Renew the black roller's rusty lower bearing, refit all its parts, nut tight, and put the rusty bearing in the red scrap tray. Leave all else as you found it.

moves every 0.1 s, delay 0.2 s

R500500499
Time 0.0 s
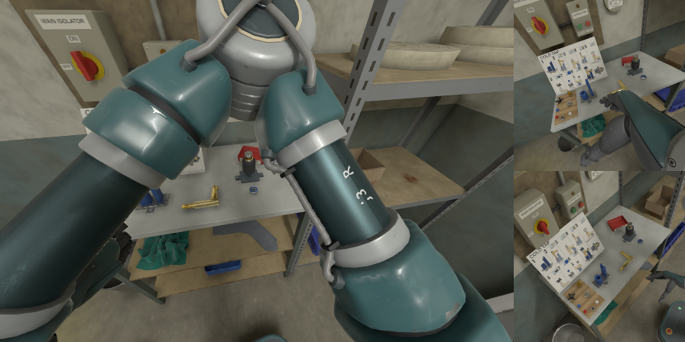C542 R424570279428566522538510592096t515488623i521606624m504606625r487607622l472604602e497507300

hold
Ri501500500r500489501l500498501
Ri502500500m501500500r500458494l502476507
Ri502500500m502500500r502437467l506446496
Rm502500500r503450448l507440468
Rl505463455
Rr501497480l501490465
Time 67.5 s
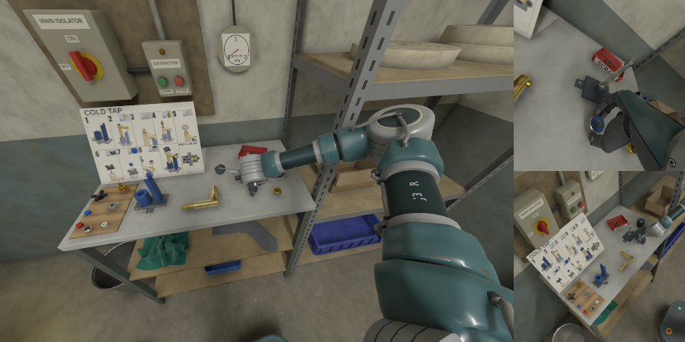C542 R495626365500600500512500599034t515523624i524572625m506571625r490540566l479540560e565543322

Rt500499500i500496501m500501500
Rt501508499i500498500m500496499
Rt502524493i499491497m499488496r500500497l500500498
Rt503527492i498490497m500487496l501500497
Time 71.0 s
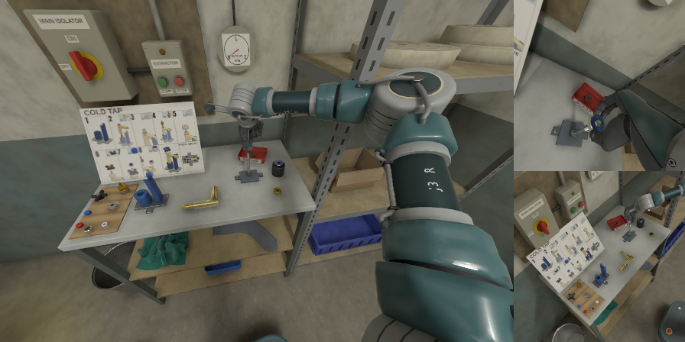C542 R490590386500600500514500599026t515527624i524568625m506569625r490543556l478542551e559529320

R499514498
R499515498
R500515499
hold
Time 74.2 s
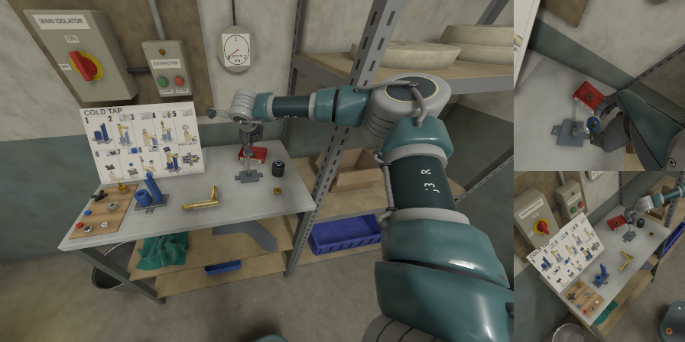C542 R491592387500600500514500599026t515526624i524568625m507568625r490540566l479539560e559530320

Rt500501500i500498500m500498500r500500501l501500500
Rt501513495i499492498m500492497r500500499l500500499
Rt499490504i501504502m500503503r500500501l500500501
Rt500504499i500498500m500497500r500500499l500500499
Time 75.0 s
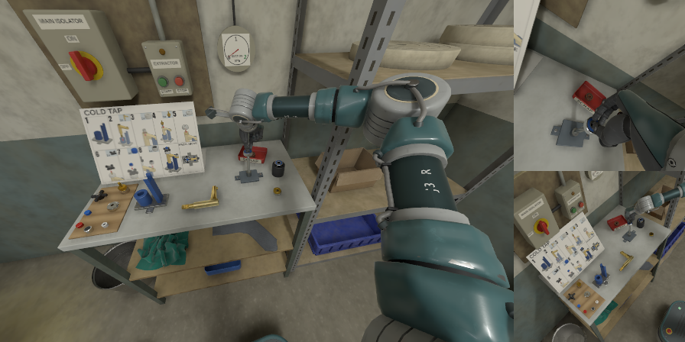C542 R491592387500600500514500599000t516546620i523555624m506554623r490540564l479539558e559530320

hold
Rm500501500
R499501499l501500500
R499506498
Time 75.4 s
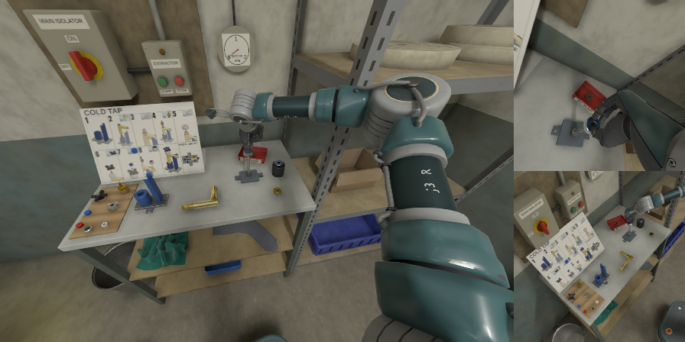C542 R491592387500600500514500599012t515533624i524560626m506560625r490540566l478539559e559530320

R500513498
R500522499
R500533499
R500541499i500501500e496514505
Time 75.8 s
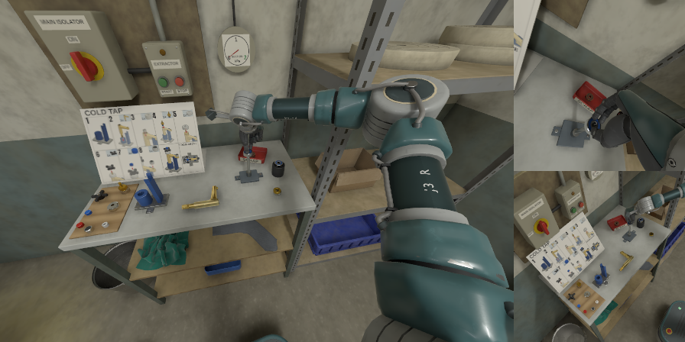C542 R490593387499600501513499599012t514533624i524560625m506560625r490540566l479539559e559531321

R501543498t501501500
R501543498t502502500i500502501m501502502
R501540497i500503501m501503502
R501536498
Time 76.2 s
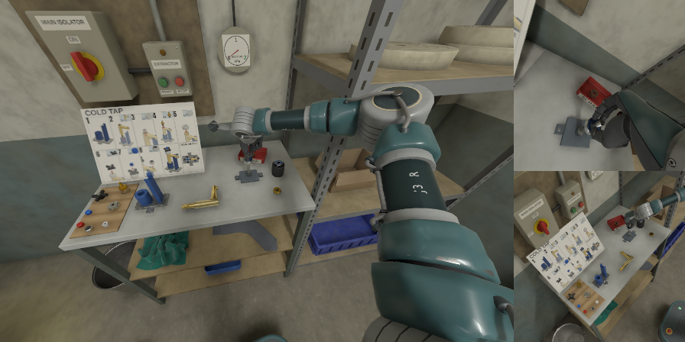C542 R490604388499600501513499599012t514532624i524559625m506559624r490540566l479539559e558534323

R500529498t502503500
Rm500504502
R501514498i501503501
hold
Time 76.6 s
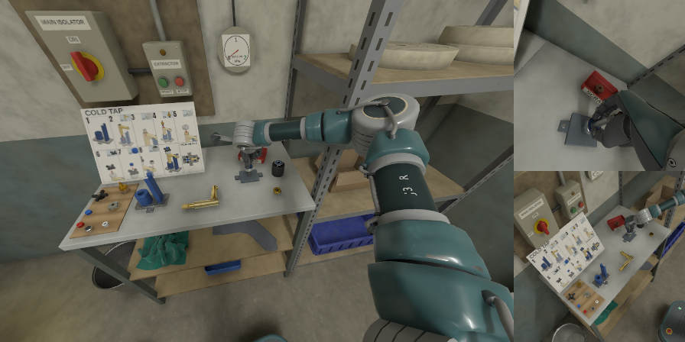C542 R490612388499600501513499599012t514532625i523560625m507559625r490540566l479539559e556539325

Rm500504502
R500512498t503503499i501503501m500504502
R500517498
R500521498m500504502
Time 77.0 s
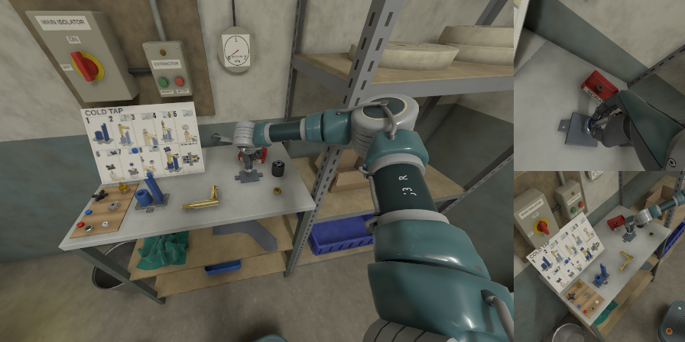C542 R490612388499600501513499599012t514533625i523560625m506560625r490540566l479539559e557539325

R500524498m500504502
R500523499i501503501
R501521498
Rt504503500
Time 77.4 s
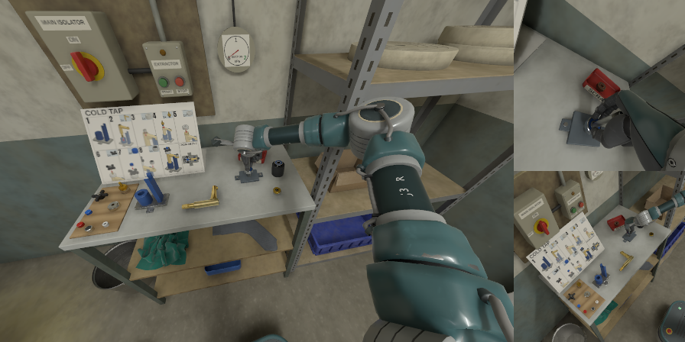C542 R490615388499600501514499599013t514533624i524560625m506560625r490540566l479539559e556541325

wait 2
R501508499t504498500i500507501m500508501
R500493499t504491500i500514501m500515501
R500472500t503482500i501521500m500522500
R500451499t498481500i500520499m500520499
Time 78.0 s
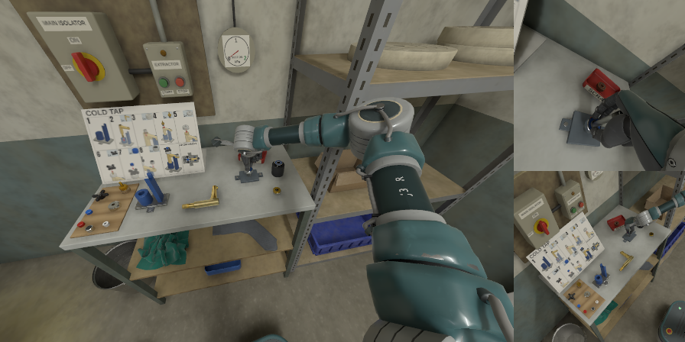C542 R490615388499600501513499599013t516534624i524562625m506562625r490540566l479539559e556541325

R501442496501501500500t497482500i500514499m500514499e505474492
R503446497501502501500t497486500i499509500m500508500e506476491
R508462500502507505500i500504500m500503500e511485492
R515480502504512509500
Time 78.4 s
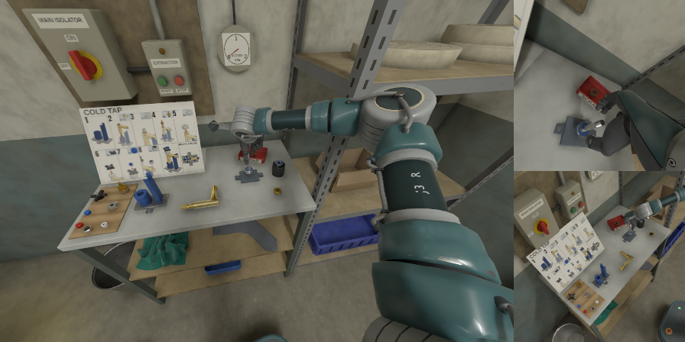C542 R491599387499600500514500599058t517513624i524585625m506586625r490540566l479539559e559533321

R518494501505514511500
R517499501506514511500
R516501500506515510500
R517503500505515510500
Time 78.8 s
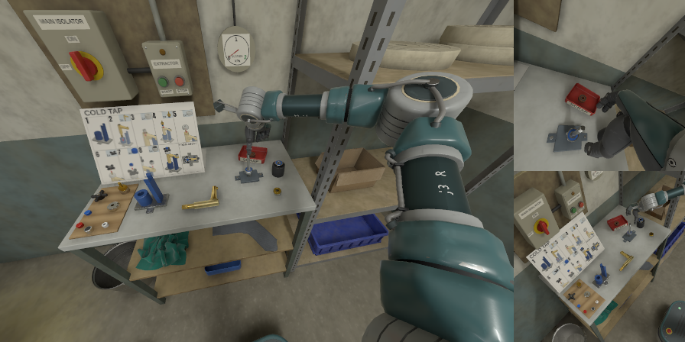C542 R496589388489599506528497596070t515504624i524589625m506589625r490540566l479539559e565530318

R518504501505514511500
R518504501505514511500
R519506501505515511500
R520509501505515510500
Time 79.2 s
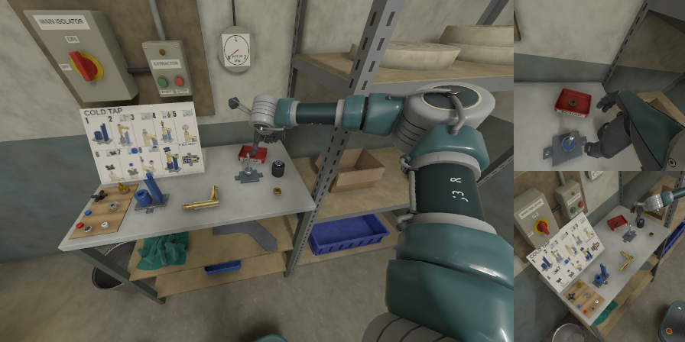C542 R503590389476595518548496587070t515504624i524589625m506589625r490540566l479539559e573533316

R524517502505514510500
R528524503505512509500
R527530503503507506500
R522531502e511513495
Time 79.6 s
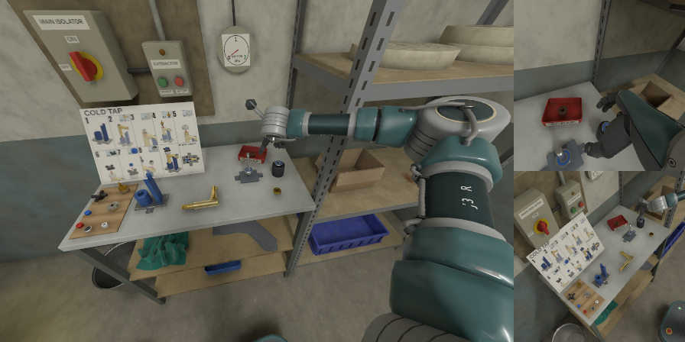C542 R511594390467589531566499575070t515504624i524589625m506589625r490540566l479539559e580538313

R516527501
R511519501
R506510500
hold
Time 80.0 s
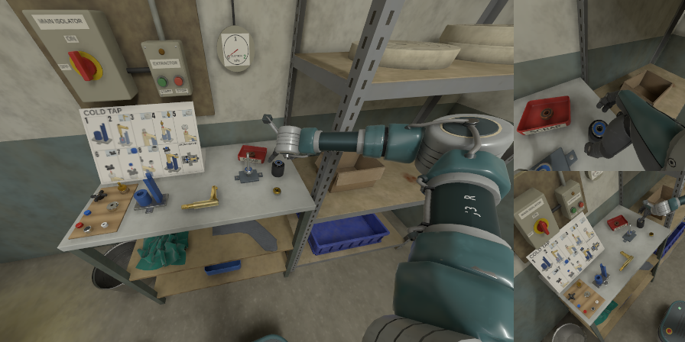C542 R521606392464587535571500571070t515504624i524589625m506589625r490540566l479539559e585543311

hold
hold
hold
R499507499t500502500i500499500
R500516499t501515500i499493501m500494500r500500499l500500499
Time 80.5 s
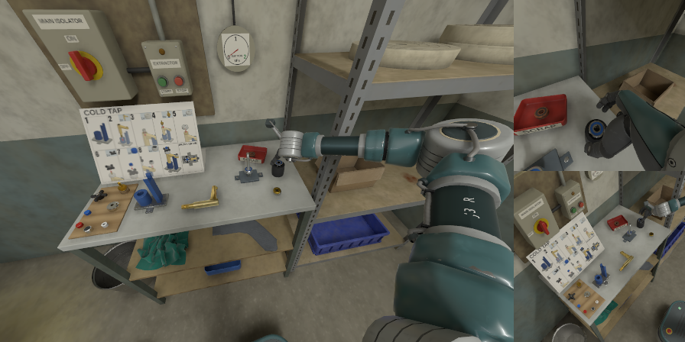C542 R523609392464587535571500571070t515504624i524589625m506589625r490540566l479539559e586544310

R500521499t500503500i500497500m500498500r499500500l500499500
R500521498t500510500i499494500m500494500r500500499
R499517498t500495500i500501500m500499500r500500501l500500501
R499512498i500501500
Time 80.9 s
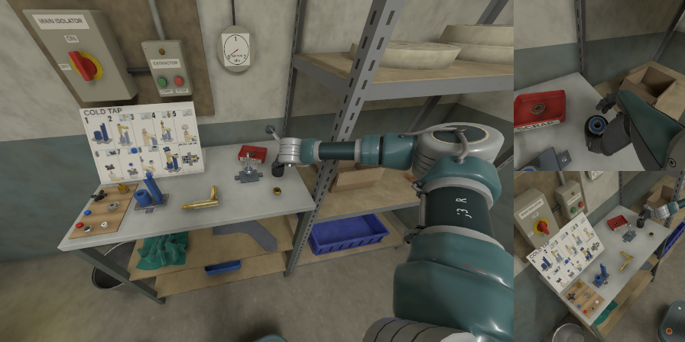C542 R523615392464587535571500571059t515512624i524585626m506586625r490540566l479539559e585547311

R499506499
Rm500501500
Rr500500499
hold
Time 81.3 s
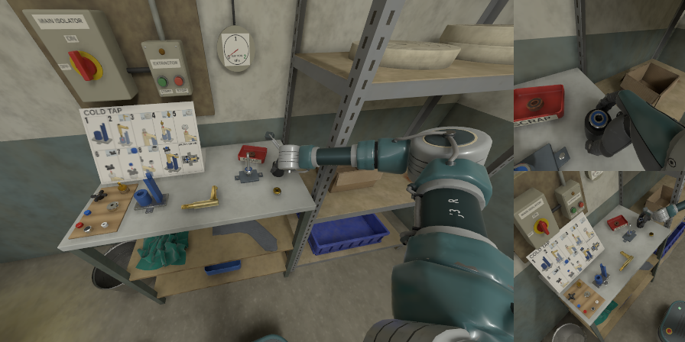C542 R523620392464587535571500571061t515509624i524585626m506585625r490540567l479539560e584549312

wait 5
Rt500505500i500495500m500495500
hold
Rt500505500i500495500m500495500
Rt500504500i500495500m500495500
Rt500504500i500495500m500499500
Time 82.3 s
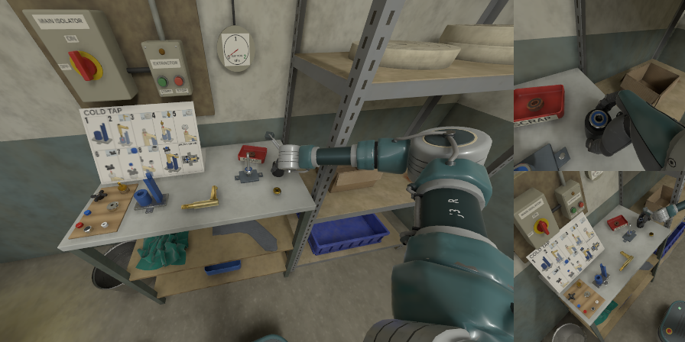C542 R523620392464587535571500571054t515512624i524581626m506581625r490540566l479539560e584549312

Rt499499500i500495500m500501500
Rt500507499i500497499m500496499
Rt501522496i499491498m500489497r500501498l500500498
Rt503535492i498485497m500483496r500500497l501500497
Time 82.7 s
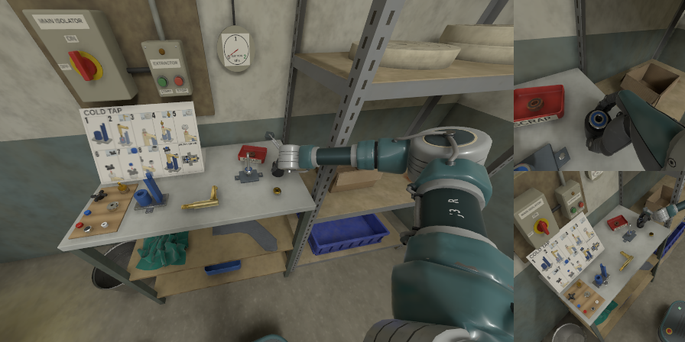C542 R523620392464587535571500571051t515513625i524577626m506580625r490540566l479539560e584549312

Rt503537489i498482496m500482495r500500497
R500498499t503537489i498481496m499481495r500500497l501501497
Rr500500497
Rr500500497l500500498
Rm500480495r500500497l500500498
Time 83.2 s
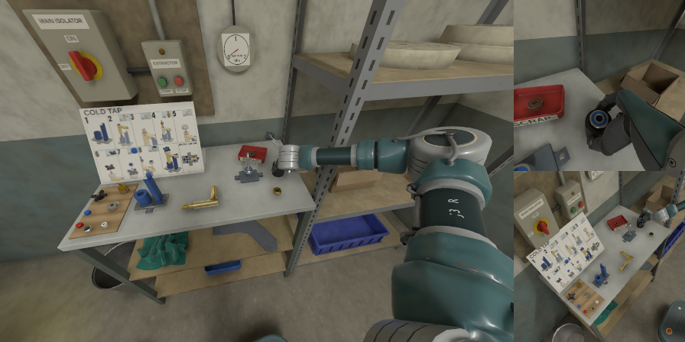C542 R523620392465587535571500571046t515516624i524577625m506579625r490540562l479539556e584549312

hold
R499492499i499480496r500501497l500501498
R498479499
R494465498501498500500e503486496
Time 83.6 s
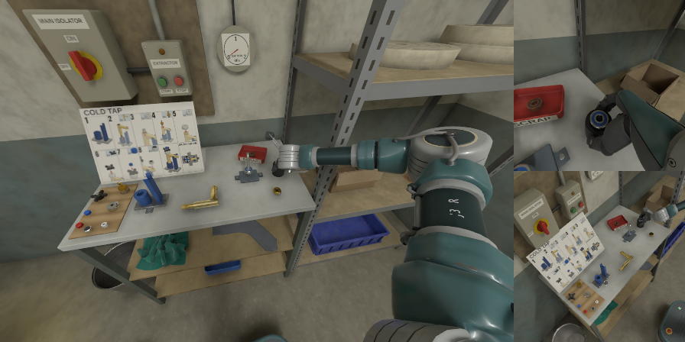C542 R523620392465587535571500571046t516516624i523577625m506578625r490540559l479540554e584549312

R488455496500495500500t503537489i498481496r499501499l500501498e501481496
R482449496500493500500
R477447495500492500500
R470452494500491500500r500502499
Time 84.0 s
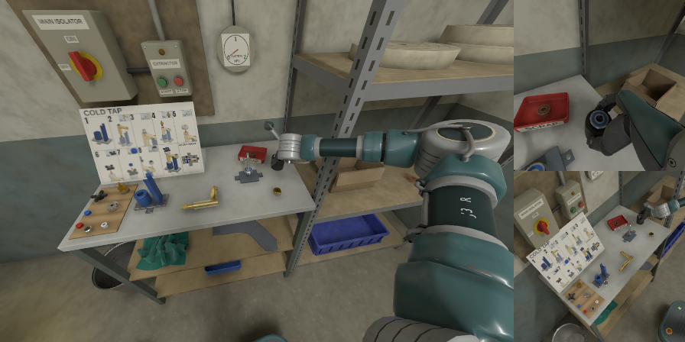C542 R520608392463587534568500573046t515516624i524576625m506578625r490541557l478541552e585544311

R462460493500489500500
R457471492500489500500
R457482492500490500500e479488510
R462490493500492500500e480491509
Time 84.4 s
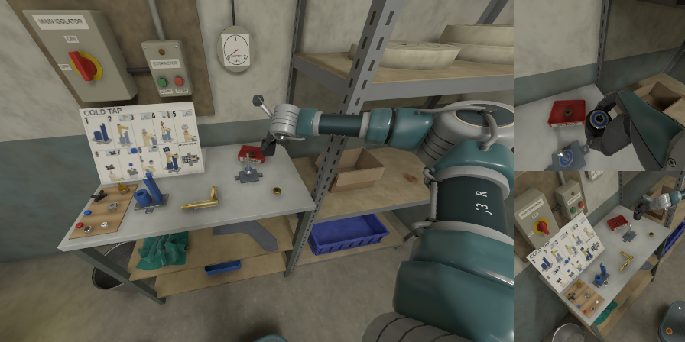C542 R508588390459587529558500581046t515516624i524576625m506578625r490543556l478542551e582537311

R470494494501494500500e484494507
R482496495501496500500
R492497497500498500500
hold
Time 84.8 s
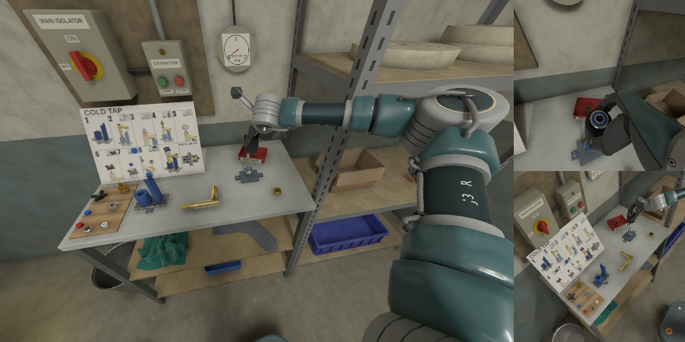C542 R493583387456587524548500588046t515516624i524576625m506578625r490543556l478542551e574532315

hold
hold
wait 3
R499505498
R498513497
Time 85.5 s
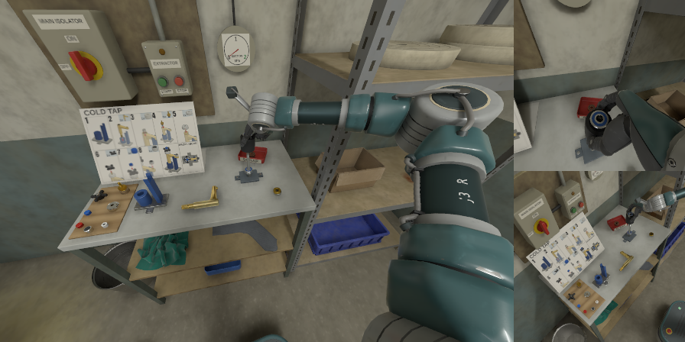C542 R491583387456587523546500589046t515516624i524576625m506578625r490543556l478542551e573532315

R498519497
R499521498
R500523498
R500523498
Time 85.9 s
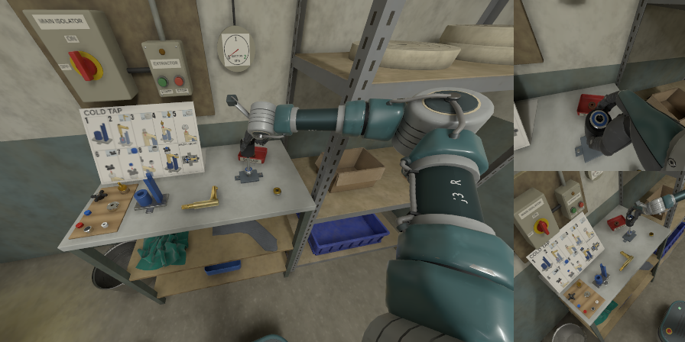C542 R490589387456587523546500589046t515516624i524576625m506578625r490543556l478542551e573534316

R500519499
R499514499
R499510499
R500507498
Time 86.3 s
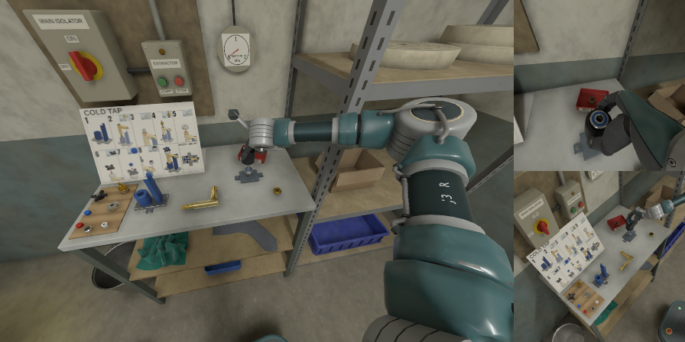C542 R490598387456587523546500589046t515516624i524576625m506578625r490543556l478542551e572538317

R500504498
hold
hold
hold
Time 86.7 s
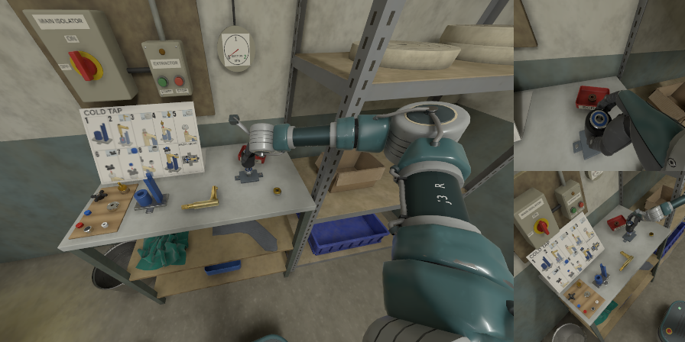C542 R490601386456587523546500589046t515516624i524576625m506578625r490543556l478542551e572540318

R499504499
R500511499
R500515499
R499514498
R499515498e498505502
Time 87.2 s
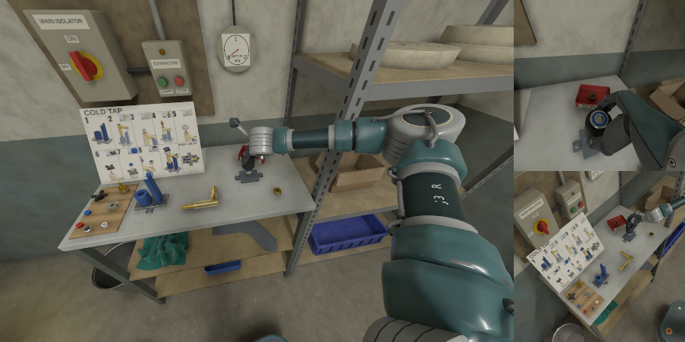C542 R490604387456587523546500589046t515516624i524576625m506578625r490543556l478542551e572541318

R499513499e497504502
R500507498
hold
hold
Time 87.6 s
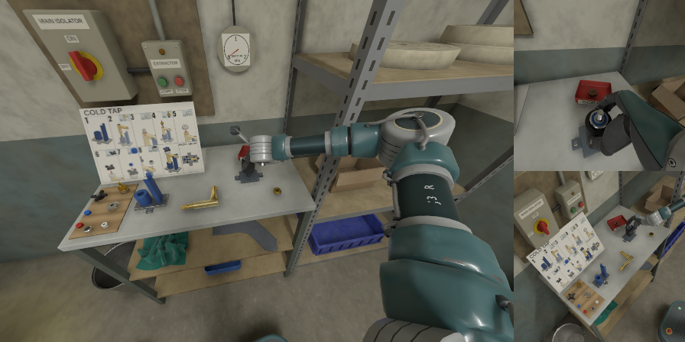C542 R490610387456587523546500589046t516516624i524576625m506578625r490543556l478542551e571543319

R499502499t502529493i498485497m500485496
R499501499t501510499i499495500m500495499
Rt500499500i500501500m500501500
Rt500499500i500501500m500501500
Rt500499500i500502500m500502500
Rt500499500i500502500m500502500
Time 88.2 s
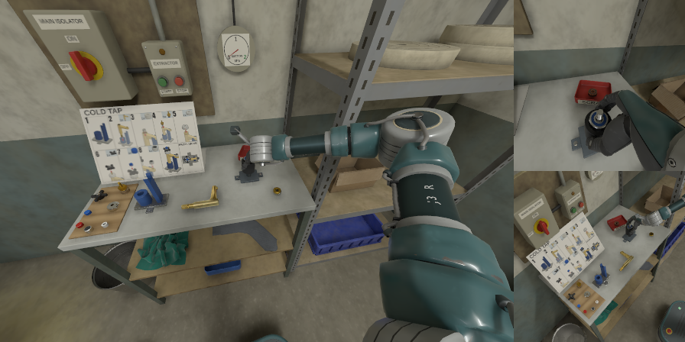C542 R490610387456587523546500589050t516513625i524577626m506579625r490543556l478542551e571544320

Rt500494500i500505500m500506500r500499501l500499501
Rt499491500i500510500m500509500r500499502
Rt499494500i500507500m500506500r500498506l500499504
Rm500502500r500499504l501499504
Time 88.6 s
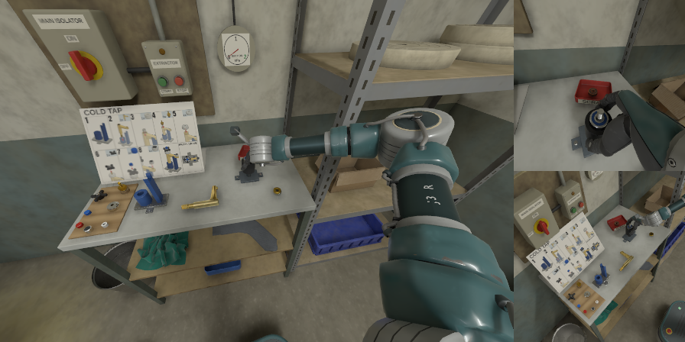C542 R490610387456587523546500589058t516510625i524582626m506584625r490543556l478541551e571544319

R500495499t500504500i499497500m500496500r500498508l501498507
R500482499t500510500i499491500m500490500
R499470499500499499500t500511500i500489500m500488500
R499469499499497495500t500511500i500489500m500488500
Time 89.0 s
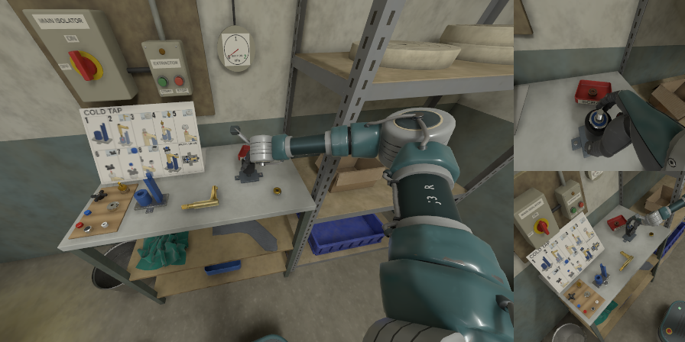C542 R490609387456587523546500589063t515507625i524585626m506586625r490540564l479539557e571543319

R499477499497494491500t500510500i500488500m500491500
R498488500496492488500t500510500i500487500m500503500
R498496500496490486500t500510500i500488500
R498500500496490485500t500510500i500493500
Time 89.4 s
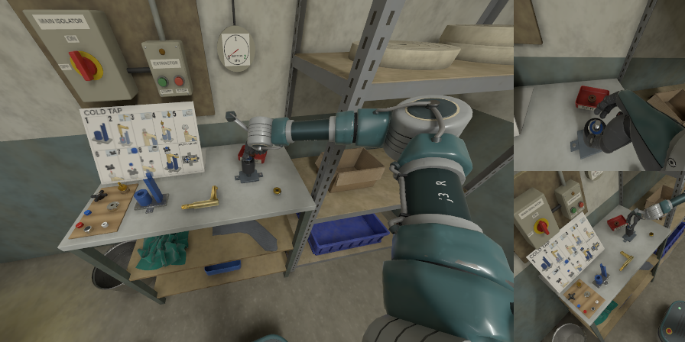C542 R490598387462591518541499591035t515521625i524570626m506572626r490540566l479539559e571538318

R498500500496490486500t500506498i499496499m500491499r500501499
R498500500496491486500t502523491i498488495m499479495r500501498l500501498
R498500499496491486500t499502500i500500499m500496500r500501500l500501500e484491503
R498499499496492487500t499493502i501503501m500499501r500500501l500500501
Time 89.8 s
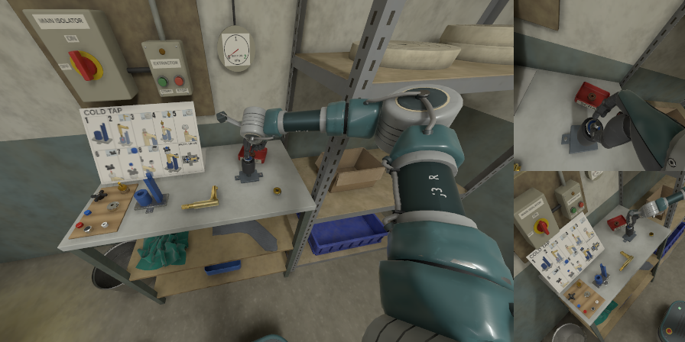C542 R490598387480598508527498596018t516532624i523560625m506572625r490540566l479539559e565534319

R499499501497493489500i501505502m500499502
R499500500498494492500i500503501m500496501
R499500498499496495500m500495500
Rt501515496i499494498m500495498r500500499l501500499
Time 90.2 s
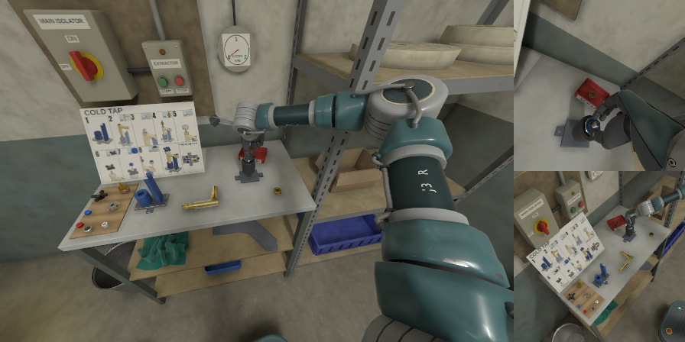C542 R491599387496600501516500599019t515529624i524561625m506565625r490540566l478539560e559531321

R499499499500500499500t504534486i498484494m499487493r500500497l501501498
Rt500504499i500499500m500498500r500499500l501500500
R499500500t502515494i499494498m500494498r500500499l500500499
R500504501500500500500t505528486i497487494m500491496r500500497l500500497
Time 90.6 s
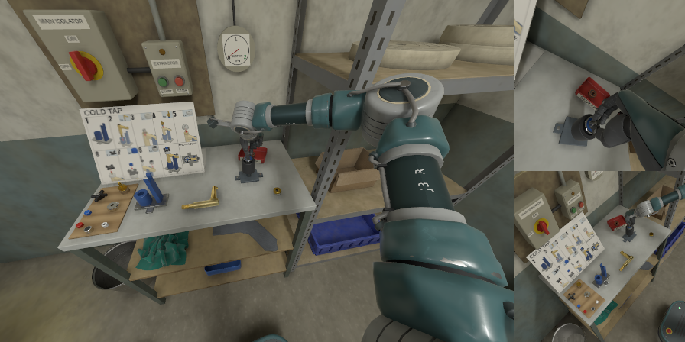C542 R490599386500600500513500599002t515538622i523556624m505555621r490540564l479539558e558531321

R500509500t504525488i498489495m500491495r500500497l500500497
R500512500t504520492i499491497m500495498r500500497l501501497
R500516500t503514495i499494498m500497500r500500497l501501498
R500518501t502508498i499497500m500501502l500501498
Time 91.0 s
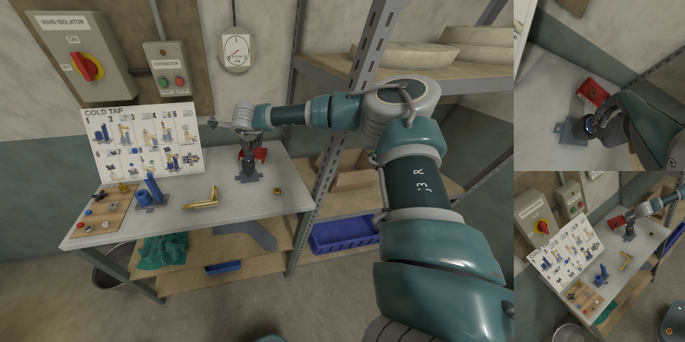C542 R490600387500600500513500599001t515539622i523556623m506554621r490540562l479539556e557531322

R500519500t501506499i499499500m500503503r500500497l500500498
Rt501504499i500501500m500505504l500500498
Rt501502499i500501500m501507505r500501498l500501498
R500518499t501501500i500502501l500501500
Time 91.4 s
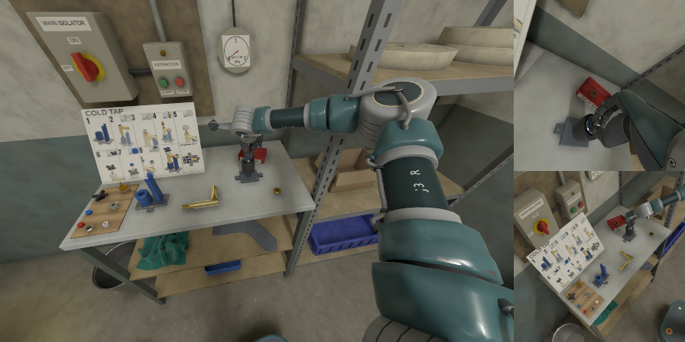C542 R490601388499600501513499599002t515536623i523555624m505551619r490540559l479540553e557532323

Rt501500501m501508506r499502501
R500515499t500502500i500501500m500505504r500501501l500500501
R500504499t500501500i500501500m500501501r500499500
R501489498t500499500m500501500l500500499
R504470495t500498500i500501500r500499499
R511458488t500498499i500502500m500501499
